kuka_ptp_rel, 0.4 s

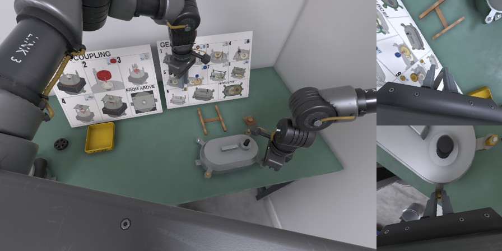R joints 91 29 -121 123 -63 -15 -76, 395 -215 78, 0 0 -100, 97 -25 0, 12. L joints 103 5 -126 68 -62 25 -137, 627 132 183, 0 0 -100, -93 37 0, 20. Torso joints 845. Base. Head 11 57. Camera 119 13 677, 53 10 -84, 19 -98 0

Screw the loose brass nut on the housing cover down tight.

R: PTP_REL {A1 -1.46, A2 0.86, A3 2.39, A4 0.13, A5 -2.03, A6 -0.53, A7 45.85}
R: GRIP(0.3)
L: PTP_REL {A1 0.04, A2 -0.04, A3 -0.01, A4 -0.04, A5 -0.03, A6 0.06, A7 -0.01}
